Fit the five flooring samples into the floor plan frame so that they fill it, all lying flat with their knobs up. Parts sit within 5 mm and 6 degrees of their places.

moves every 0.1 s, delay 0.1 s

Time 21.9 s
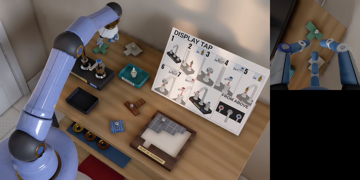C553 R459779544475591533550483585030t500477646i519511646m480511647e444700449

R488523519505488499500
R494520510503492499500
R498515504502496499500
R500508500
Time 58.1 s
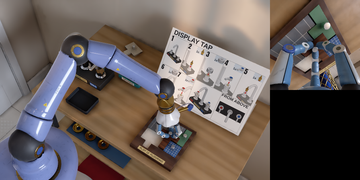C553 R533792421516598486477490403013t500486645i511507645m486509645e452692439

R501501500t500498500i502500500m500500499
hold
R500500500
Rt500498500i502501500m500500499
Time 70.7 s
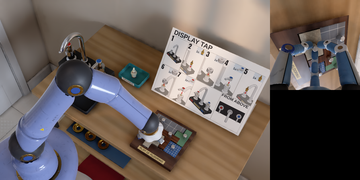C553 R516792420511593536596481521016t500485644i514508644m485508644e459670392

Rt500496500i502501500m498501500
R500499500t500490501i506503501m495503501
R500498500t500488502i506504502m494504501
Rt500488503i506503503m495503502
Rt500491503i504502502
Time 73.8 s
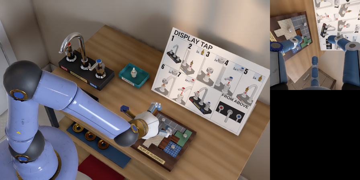C553 R519754412543567561582443505070t500457647i537521647m463521647e431657380

done
